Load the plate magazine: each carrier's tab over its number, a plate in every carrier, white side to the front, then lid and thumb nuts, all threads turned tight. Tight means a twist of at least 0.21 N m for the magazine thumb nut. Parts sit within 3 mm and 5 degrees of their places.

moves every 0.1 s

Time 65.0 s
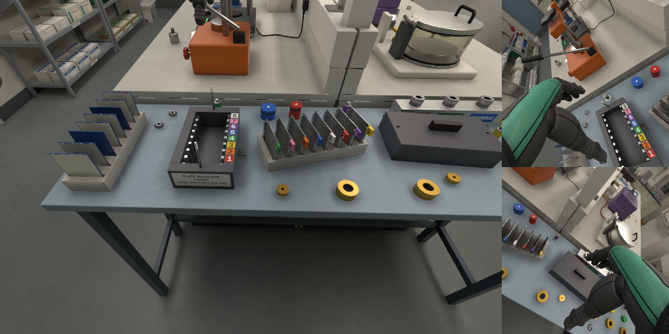C547 R600521328501600500497500600096t515488623i521606624m504606625r487607622l472604602e625529246 L481527366500600499503499400096t515512623i521394624m504394625r487393622l472396602e426526297 E498541

hold
R500498499 L500497499
R500493499e500496501 L500492499e504498500
R500486499e499490502 L500486499e507494499
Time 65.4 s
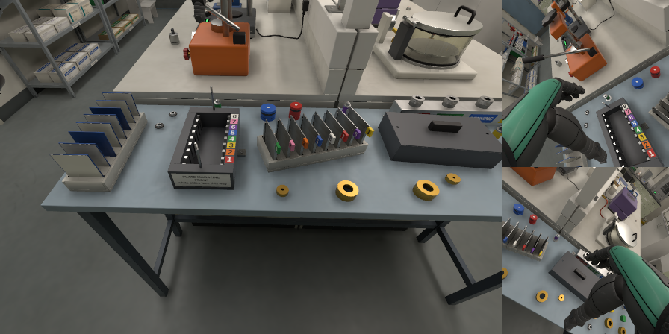C547 R600520328501600500497500600096t515488623i521606624m504606625r487607622l472604602e625529247 L481526366500600499503499400096t515512623i521394624m504394625r487393622l472396602e426526298 E498541

R500480499e498487504 L500480499e508488497
R500476498501500500500e497485506 L500475498501500500500e508483496
R500475499e497482504 L500475499e507480496
R500478500e498480501 L500479500e506481496
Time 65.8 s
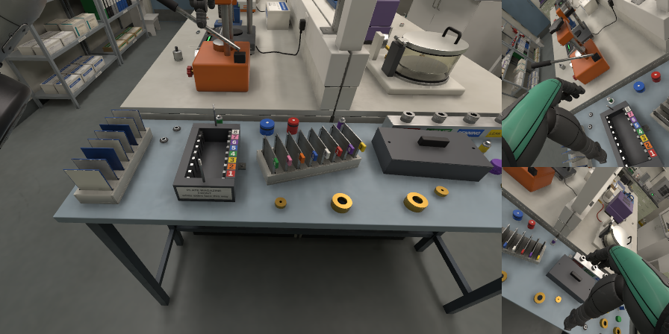C545 R600520332501600502497498600096t515488623i521606624m504606625r487607622l472604602e624532253 L481525369500600500503500400096t515512623i521394624m504394625r487393622l472396602e429529300 E498541

R500479500e498480502 L499479500e506481496
R499479500e498480501 L500479500e505480496
R500477500e498478502 L500477500e505478496
R500477500e498478502 L500478500e505478496
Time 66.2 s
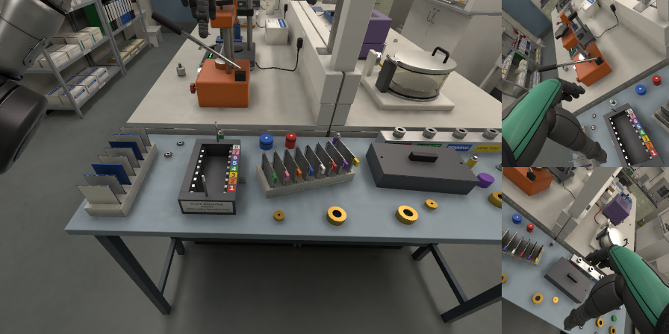C544 R600521334501600501497499600096t515488623i521606624m504606625r487607622l472604602e623534256 L481526372500600500503500400096t515512623i521394624m504394625r487393622l472396602e432531301 E498541

R500478500e498478501 L500478500e505479497
R500479501e498479501 L500479501e504479497
R500479501e499479501 L500479501e504479497
R499479500e499479500 L500480500e504480497
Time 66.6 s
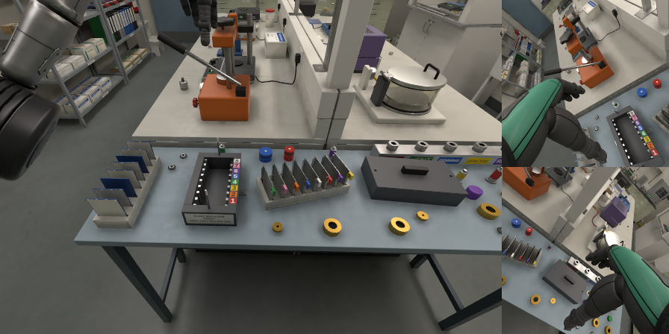C542 R600522337501600501497499600096t515488623i521606624m504606625r487607622l472604602e622536259 L481527375500600500503500400096t515512623i521394624m504394625r487393622l472396602e434532302 E498541

R499478500499500500500e498479502 L499478500e505479498
R500478500e498478502 L499477500e505479498
R500477501e498478502 L500478500e505478498
R500478501e498479502 L500479501e505479499
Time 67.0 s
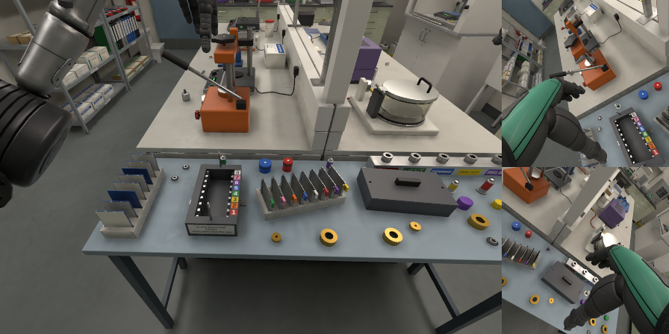C542 R599523339501600500497500600096t515488623i521606624m504606625r487607622l472604602e621537262 L481529376500600500503500400096t515512623i521394624m504394625r487393622l472396602e435534303 E498541

R500480500e499480500 L500480501500500500500e505481499
R500485500e501482496 L500485500e504486499
R500491500 L500491500e504493500
R500496500 Le503499500
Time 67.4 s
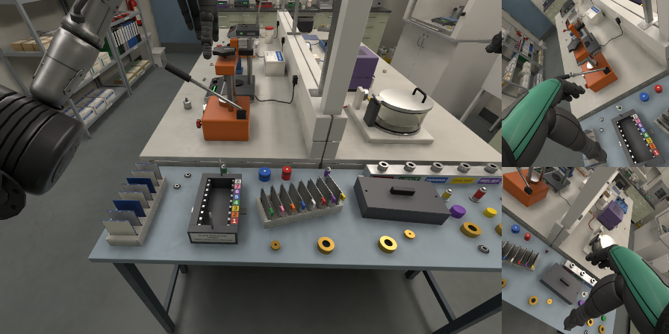C541 R599525340501600501497499600096t515488623i521606624m504606625r487607622l472604602e621538262 L481531377500600500503500400096t515512623i521394624m504394625r487393622l472396602e437535303 E498541

L500502500499500500500
hold
hold
hold
hold
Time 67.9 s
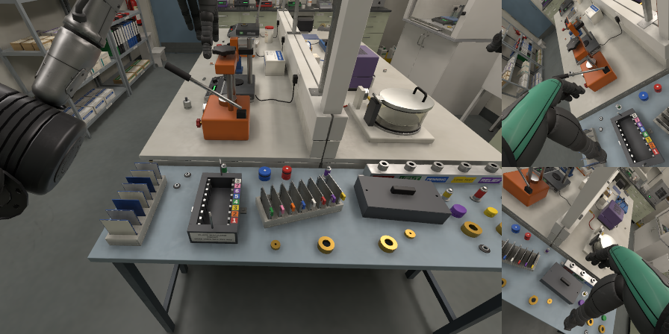C541 R599525340501600500497500600096t515488623i521606624m504606625r487607622l472604602e621538262 L481531377500600499503499400096t515512623i521394624m504394625r487393622l472396602e438535303 E498541

Lr500503501
Li501500500m501500500r500525500l501510505
Li502500500m502500500r501555484l504540505
Li502500500r502559458l507562483
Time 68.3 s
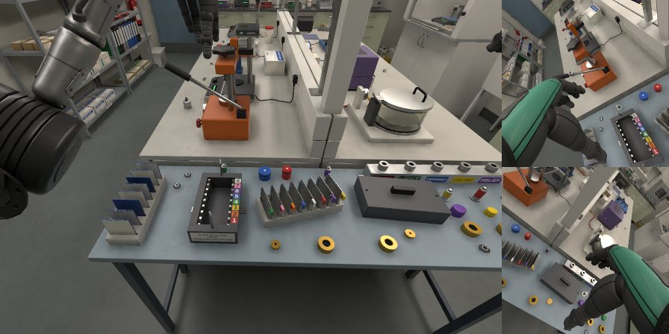C541 R599525340501600501497500600096t515488623i521606624m504606625r487607622l472604602e621538262 L481531377500600499503499400096t515512623i522395624m505394625r488422620l473410608e438535303 E498541

Lr502538446l506552457
Lr502513462l503524456
Ll500502473
Lr500500496l500500493
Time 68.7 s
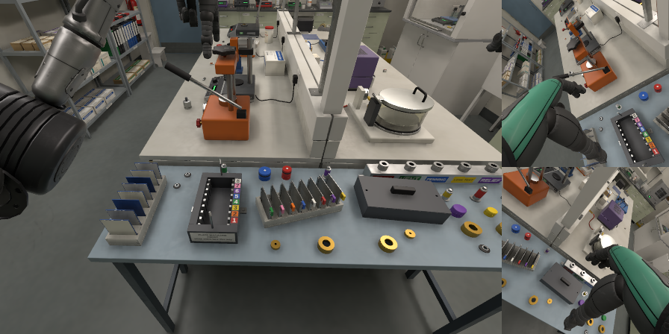C541 R599525340501600501497500600096t515488623i521606624m504606625r487607622l472604602e621538262 L481531377500600499503499400096t515512623i523394624m506394625r490460568l478461563e438535303 E498541

Ll501500498 B501499499
Ll501500498 B504493495
Ll501500498 B511482487
Ll500500499 B518470478
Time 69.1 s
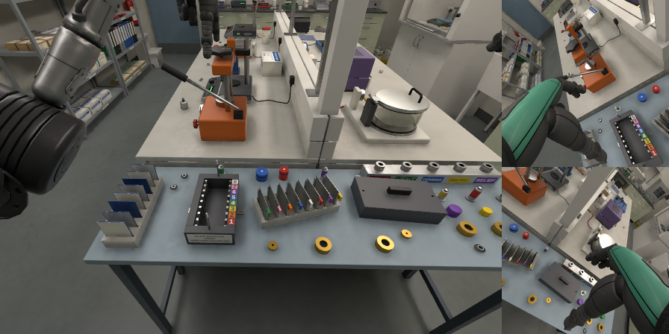C541 R599524340502600501497499600096t515488623i521606624m504606625r487607622l472604602e623538263 L481530377501600499503499400096t515512623i523394624m506394625r490460566l479461560e440535304 E498541

Ll500500499 B524460471
B528452466
B531446462
B532445460
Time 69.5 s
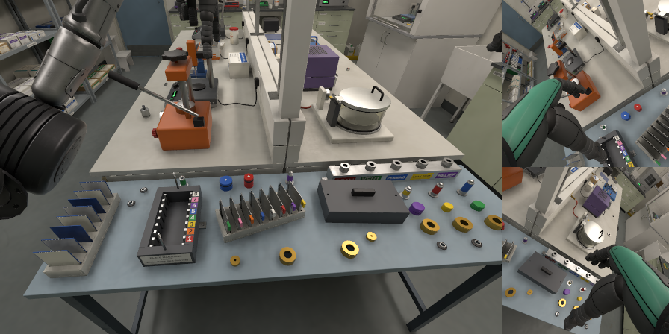C541 R599525340501600500497500600096t515488623i521606624m504606625r487607622l472604602e621538262 L481531377501600499503499400096t515512623i523394624m506394625r490460566l479461560e438535303 E498541

B530447461
B527452465
B523459470
B519469477
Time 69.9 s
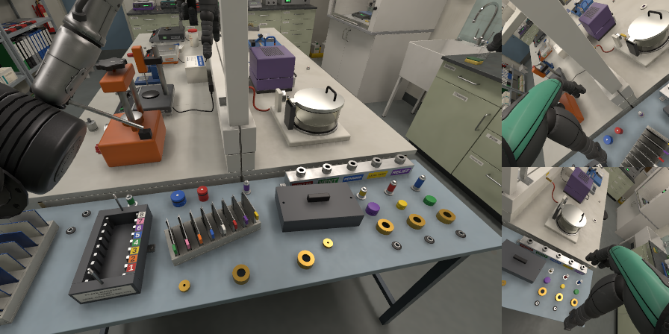C541 R599525340501600500497500600096t515488623i521606624m504606625r487607622l472604602e620538262 L481531377500600499503499400096t515512623i523394624m506394625r490460566l479461559e437535303 E498541

B512481486
B505492494
hold
hold
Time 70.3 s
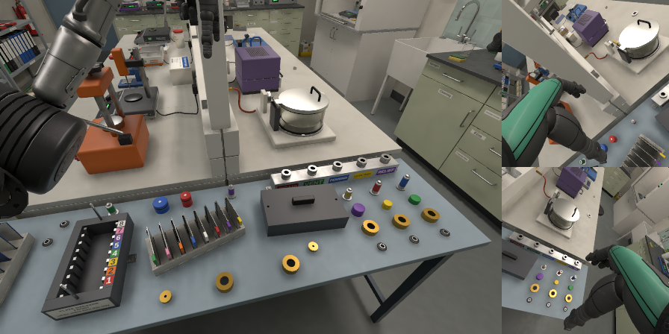C541 R599525340501600500497500600096t515488623i521606624m504606625r487607622l472604602e620538261 L481531377500600499503499400096t515512623i523394624m506394625r490460566l479461559e437535302 E498541

hold
hold
hold
hold
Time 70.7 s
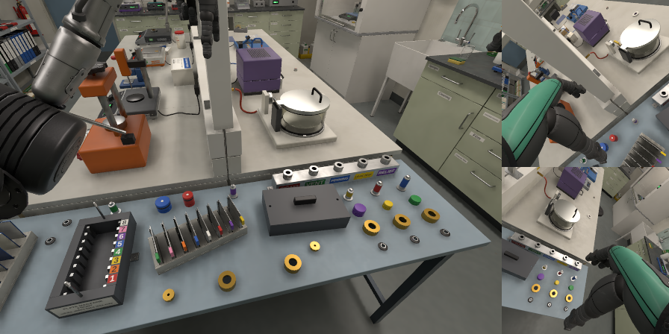C541 R599525340501600501497499600096t515488623i521606624m504606625r487607622l472604602e621538262 L481530377500600499503499400096t515512623i523394624m506394625r490460566l479461559e438535303 E498541

hold
hold
L497500498i500502501
L498506498500502500500t500494501i500509501m500506500e492503499
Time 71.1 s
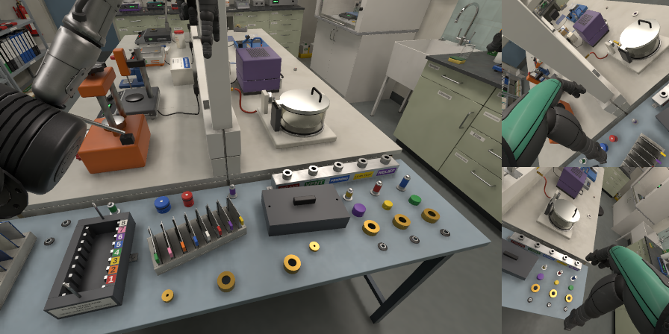C541 R599525340501600501497500600096t515488623i521606624m504606625r487607622l472604602e621538262 L481531377500600499503499400096t515512623i523395624m506394625r490460566l479461559e438535303 E498541

L499513498500505500500t500489501i500514501m500512500e484506498
L498521497500508500500t500489501i501512500m500512500e479512497
L497526496500510500500t500488500i501510500m500512500e477517495
L495533495500511500500t500487500i500511500m500512500e478523494
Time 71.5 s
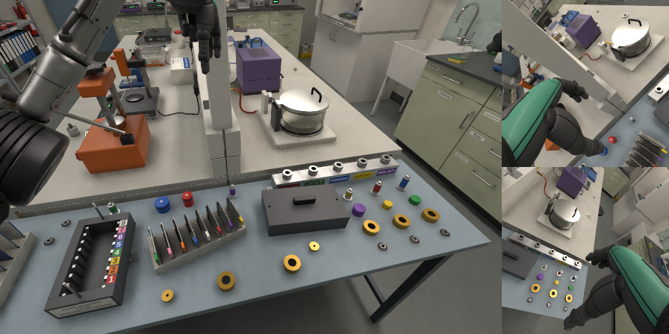C541 R599525340501600500497500600096t515488623i521606624m504606625r487607622l472604602e621538262 L480539376500600499493499400076t515499624i524410625m506407625r490460566l479461559e430540302 E498541

L494534494500512500500t500488500i500512500m500512500e479525492
L495535494500513500500t500487500i500511500m500512500
L495535495500514500500t500489500i500512500m500512500
L496536495500514500500t500490500i500512500m500512500
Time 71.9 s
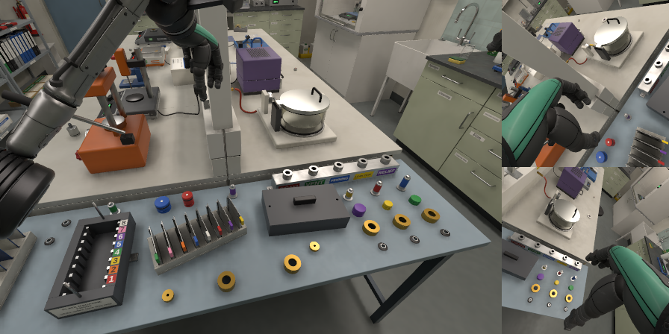C541 R599525340501600501497499600096t515488623i521606624m504606625r487607622l472604602e621538262 L478554374500600500474500403045t515484624i524425626m506423625r490460566l479461559e422551299 E498541

L495536494500513500500t500491500i500513500m500512500
L495536494500513500500t500491500i500512500m500512500
L495536494500513500500t500490500i500506500m500511500e491525487
L495536494500513500500t500489500i500504500m500505500
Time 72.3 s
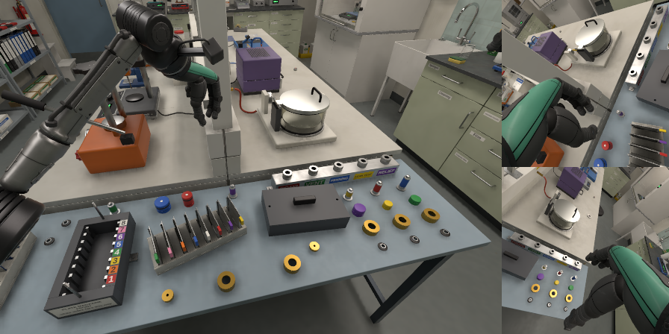C541 R599525340501600501497500600096t515488623i521606624m504606625r487607622l472604602e621538262 L476569371500600500456500410019t515473625i524439626m506438626r490460566l479461559e416561293 E498541

L496536494500513500500t500498499i500503499m500502499
L495536495500513500500t501490496i499508497m500506497r500499498l500499498
L495536495500513500500t500498500i500501500m500501500r500499500l500499500
L495536495500513500500t500493499i499502500m500503500r500500499l500500499
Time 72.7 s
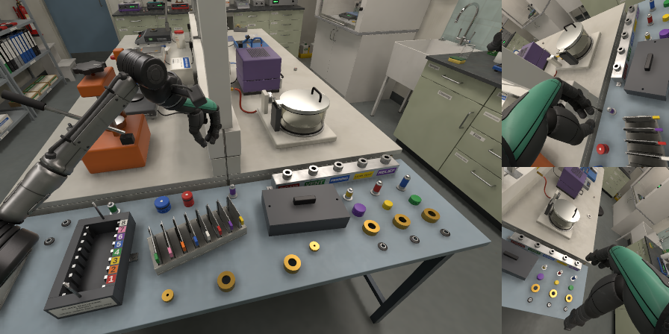C541 R599525340501600501497499600096t515488623i521606624m504606625r487607622l472604602e621538262 L474584369500600500440500420005t516464622i523445624m506443624r490459565l478461558e413569288 E498541

L495536494500513500500t501488496i499504498m500504498r500500497l501500498
L495536494499513499500t500502501i500498500m500499500r500500501l501500501
L495535494500513500500t499505502i501496501m500497501
L495535495500513500500r500500502l500500502
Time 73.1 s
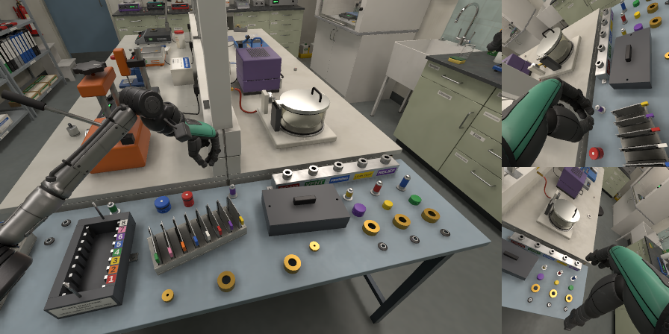C541 R599525340501600501497499600096t515488623i521606624m504606625r487607622l472604602e621538262 L472599366500600500425500433004t515462623i523443625m506443624r490460566l479461559e411574283 E498541

L496536495500513500500
L496536495500513500500
L496535495500512500500
L496531496500509500500
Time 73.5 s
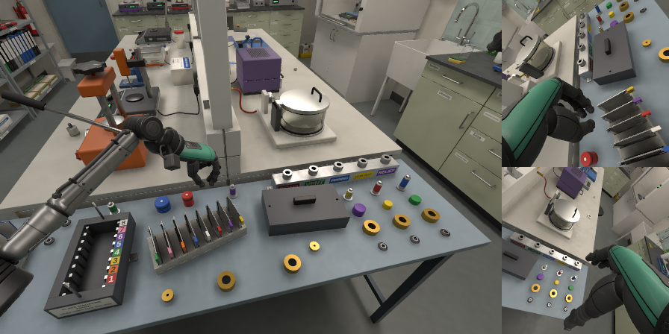C541 R599525340501600501497500600096t515488623i521606624m504606625r487607622l472604602e621538262 L470615364500600500414500448008t515465624i524441625m506441625r490460566l479461560e411578280 E498541

L498527497500506500500
L499524498
L499523499
L500518500
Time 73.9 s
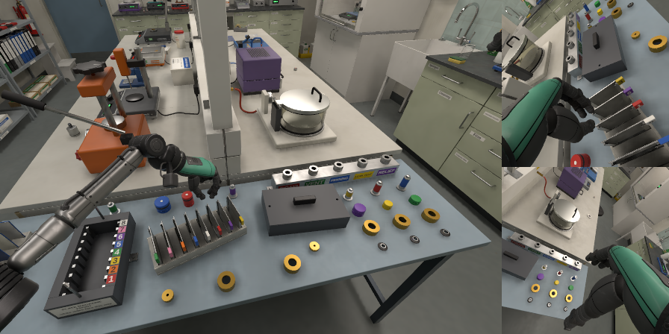C541 R599525340501600501497500600096t515488623i521606624m504606625r487607622l472604602e621538262 L469626363500600500412500453008t515465624i524441625m506441625r490460566l479461560e412580279 E498541

L500512500
L500507500
hold
hold
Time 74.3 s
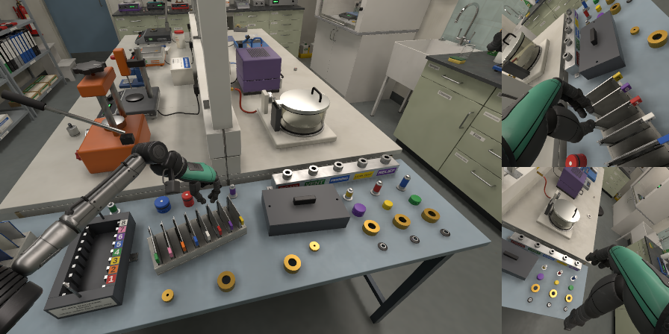C541 R599525340501600501497500600096t515488623i521606624m504606625r487607622l472604602e621538262 L469629363500600500412500453008t515465624i524441625m506441625r490460566l479461560e413581278 E498541

hold
hold
L500506499
L501514498
L502518498
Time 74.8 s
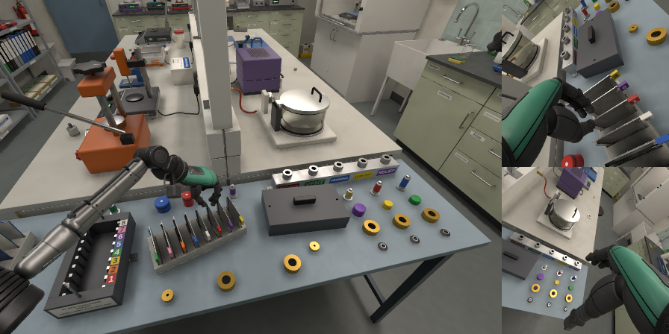C541 R599525340501600501497499600096t515488623i521606624m504606625r487607622l472604602e621538262 L469633363500600500412500453008t515465624i524441625m506441625r490460566l479461560e414582278 E498541

L501516499
L500515499
L500513499501499500500
L500508500
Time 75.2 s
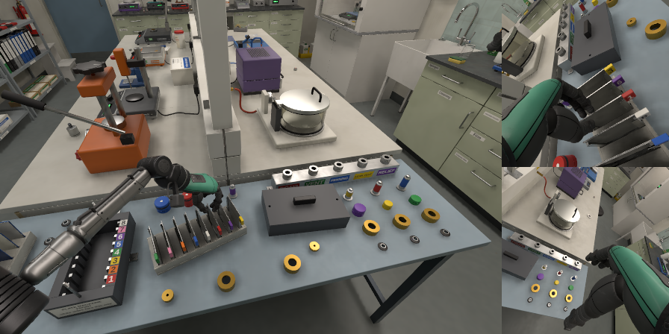C541 R599525340501600501497500600096t515488623i521606624m504606625r487607622l472604602e621538262 L470639362500600500412500452008t515465624i524441625m506441625r490460566l479461560e415584277 E498541

L500502500
hold
hold
Lt500498500i500502500m500502500
Lt500495500i500504500m500504500
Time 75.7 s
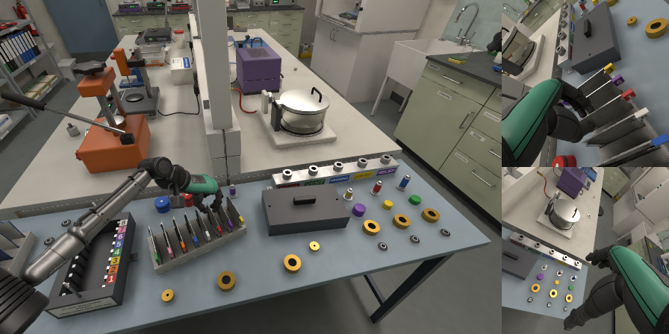C541 R599525340501600501497500600096t515488623i521606624m504606625r487607622l472604602e621538262 L470639362500600501412500452008t515465624i524442625m506441625r490460566l479461560e415584276 E498541

Li500505500
Lt500496500i500505500m500504500
Lt500496500i500505500m500504500
Lt500501500i499500500m500504500
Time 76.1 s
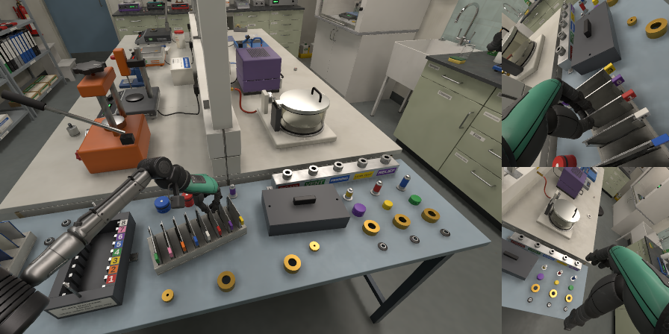C541 R599525340501600501497500600096t515488623i521606624m504606625r487607622l472604602e621538262 L470639362500600501412500452000t515461625i524446626m506446625r490460566l479461560e415584276 E498541

Lt501493497i499503498m500502498l500500499
Lt502485494i498506497m500504497r500500497l500500497
L500498500t503479491i498509496m500507495l501500497
L500487500t502481492r500500497
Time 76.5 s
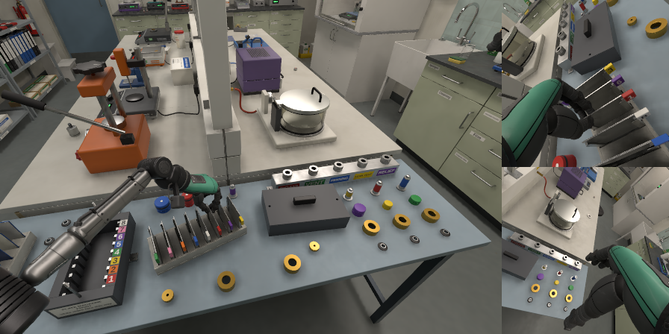C541 R599525340501600501497500600096t515488623i521606624m504606625r487607622l472604602e621538262 L470639362500600500412500452000t515459624i524447625m506447625r490460564l479461557e415584276 E498541

L500473500t502482493i498510496r500500497l501499498
L500458500l501500498
L500447499r500500497l500500498
L500438499499497500500r500500497l500500498
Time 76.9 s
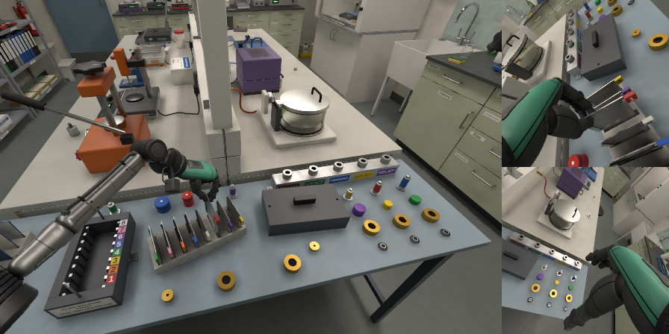C541 R599525340501600500497500600096t515488623i521606624m504606625r487607622l472604602e621538262 L470623362500600501412500452000t515459624i524447625m507446624r490460561l479460555e412581278 E498541

L495436496499492499500
L477454484500484499500i497509496r500499497l500499498
L457477470501478499500e455496463
L445494461501475499500
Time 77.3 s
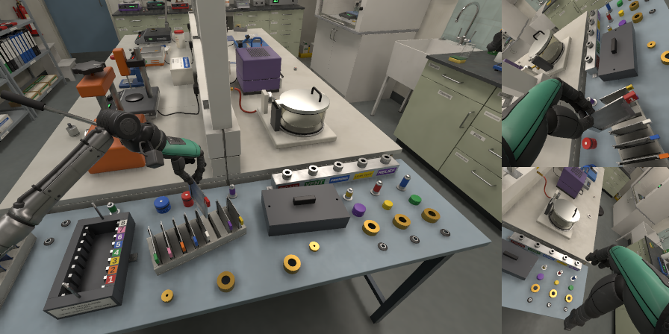C541 R599525340501600500497500600096t515488623i521606624m504606625r487607622l472604602e620538262 L460604356500600502424501435000t515459624i524447625m507446624r490459557l478459552e399577271 E498541

L441499459501474499500r500499499l500499499
L441501459500474499500
L445501461500476499500
L459501470500482500500r499499499
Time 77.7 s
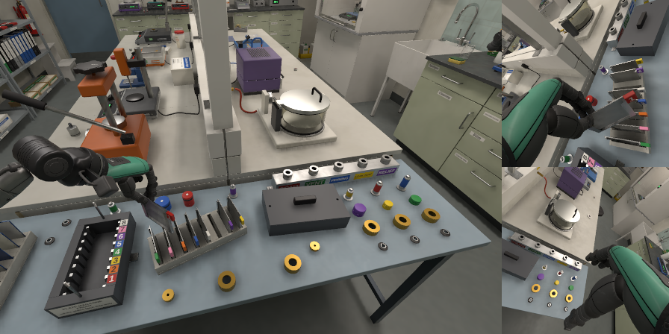C541 R599524340501600501497499600096t515488623i521606624m504606625r487607622l472604602e621538263 L436603340501600504453504412000t515459624i524447625m507446624r490458557l478458551e380569247 E498541

L474501481500488500500
L480501487500491500500
L481501488499492500500
L481501487499492500500e487463483
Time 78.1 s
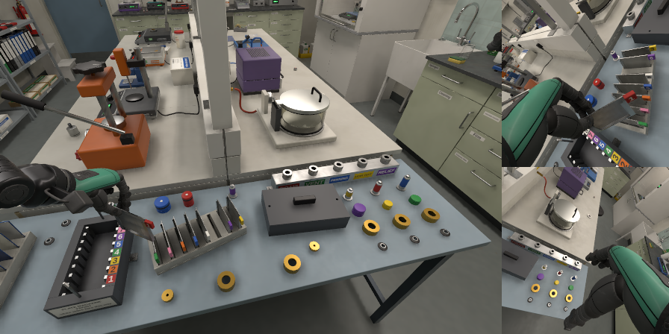C541 R599525340501600500497500600096t515488623i521606624m504606625r487607622l472604602e621538262 L426604333501600504467504406000t515459624i524447625m507446624r489458556l478458551e373557236 E498541

L482500487500492500500e490464485
L483499486500492500500e496486480
L480500485500491500500e504517472
L476500483500490500500e510531467
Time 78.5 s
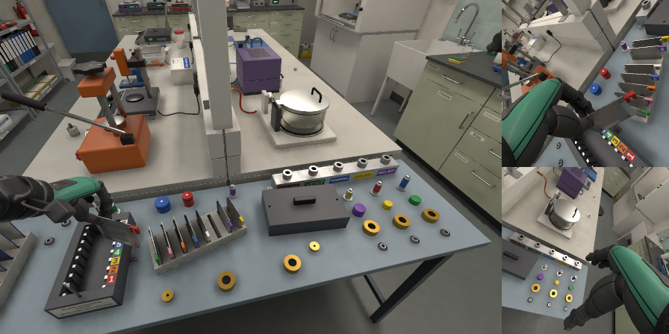C541 R599525340501600500497500600096t515488623i521606624m504606625r487607622l472604602e621538262 L418604328501600504479504402000t515459624i524447625m507446624r489458556l478458551e372552228 E498541

L475500483501489500500e513530468
L474500483501489500500
L464501476501484500500
L454504469500478499500e530533455
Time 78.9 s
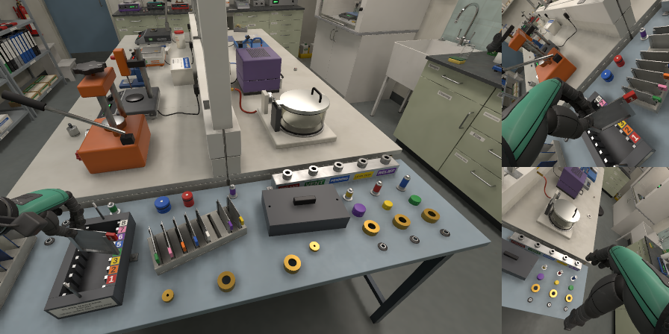C541 R599525340501600500497500600096t515488623i521606624m504606625r487607622l472604602e621538262 L406604320500600506498506400000t515459624i524447625m507446624r489458556l478458551e378565212 E498541

L461518473500481500500e527525463
L477532484500487500500
L490537494500493500500
L497534499500496500500
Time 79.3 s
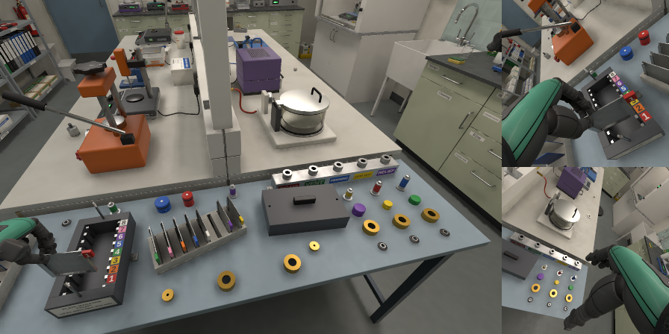C541 R599525340501600501497499600096t515488623i521606624m504606625r487607622l472604602e621538263 L394615312500600506519506402000t515459624i524447625m507446624r489458556l478458551e387573201 E498541

L500521501i498508497m498508496
L501508501
hold
hold
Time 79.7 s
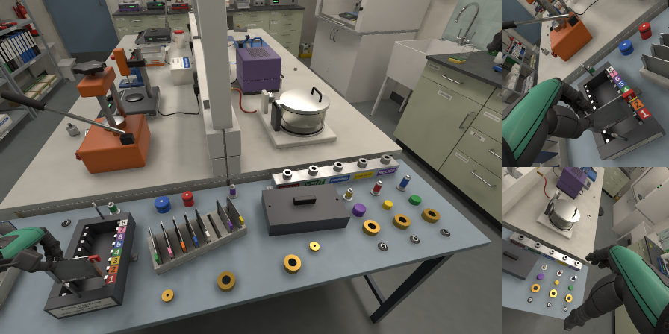C541 R599525340501600501497500600096t515488623i521606624m504606625r487607622l472604602e621538262 L394621312499600506520506402000t515458624i523446625m505446624r489458556l478458551e389574201 E498541

hold
hold
hold
hold
L500499500
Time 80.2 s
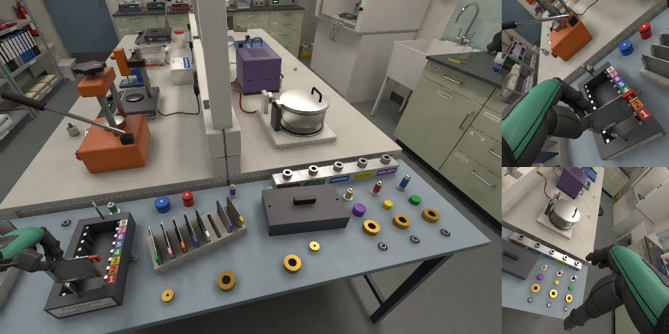C541 R599525340501600501497500600096t515488623i521606624m504606625r487607622l472604602e621538262 L394621312499600506520506402000t515458624i523446625m505446624r489458556l478458551e389574201 E498541

hold
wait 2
L499506499500499499500
L498513497501499497500
L498517496501500496500
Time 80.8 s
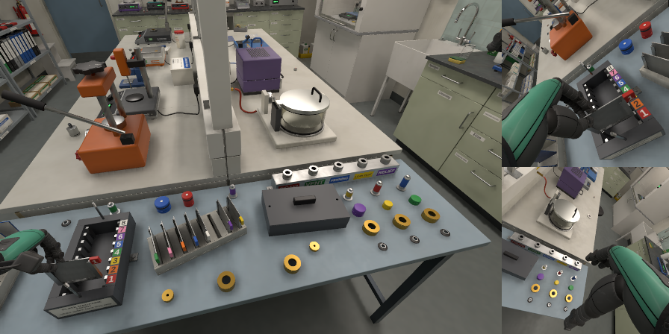C541 R599525340501600501497500600096t515488623i521606624m504606625r487607622l472604602e621538262 L394623311501600507521507402000t515458624i523446625m505446624r489458556l478458551e389575200 E498541

L499517496501500497500
L500518498t501484493i498510496
L500519500
L500522500
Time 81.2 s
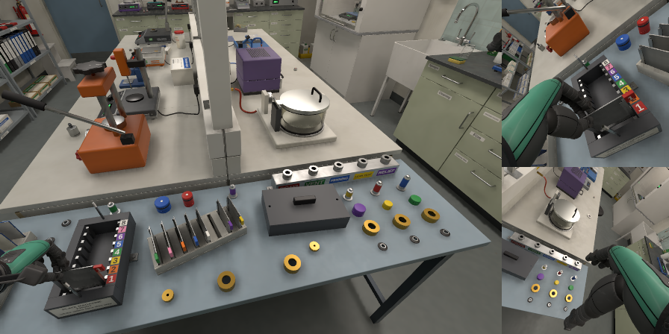C541 R599525340501600501497499600096t515488623i521606624m504606625r487607622l472604602e621538262 L394631311503600508521507402000t514458624i524447625m505446624r489458556l478458551e391577199 E498541

L500523500
L500520500
L500513500
L500506500
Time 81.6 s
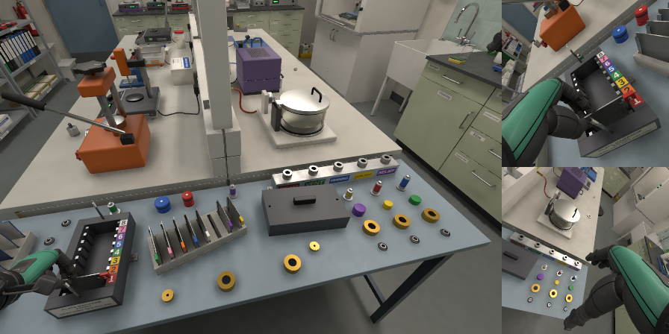C541 R599525340501600501497500600096t515488623i521606624m504606625r487607622l472604602e621538262 L394639310503600507521507402000t514459624i524447625m505447624r489458556l478458551e393579200 E498541

L500502500
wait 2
Lt501491497i499504498m500504498
Lt501500500i500501500m500501500
L500501500t500501500i500499500m500499500
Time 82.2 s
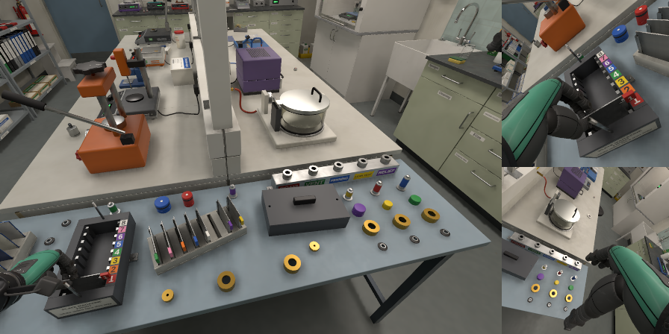C541 R599525340501600501497499600096t515488623i521606624m504606625r487607622l472604602e621538262 L394639311503600508521507403000t515460624i524446625m505446625r489458556l478458551e393579200 E498541

Lt500501500i500498500m500498500
Lt500502500i500498500m500497500
Li500497500m500497500
Lt500502500m500499500
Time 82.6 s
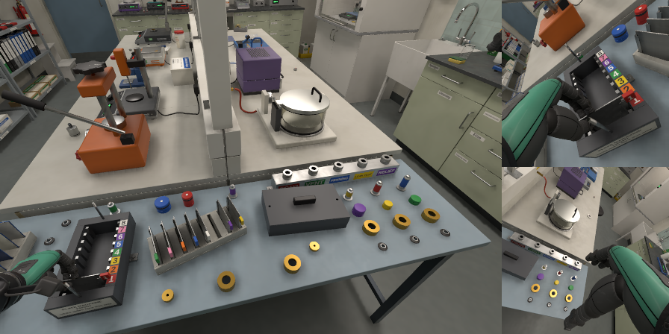C541 R599525340501600501497500600096t515488623i521606624m504606625r487607622l472604602e621538262 L394640311503600508521507402004t514462624i524444625m505443625r489458556l478458551e393579200 E498541

Lt500502500i500497500m500499500r500501502l500501501
L500498501r500501504l501503503
L500496501t501502500m501499500r501503505l501502505
L500487500m501499501r500501506l500500504e494493500
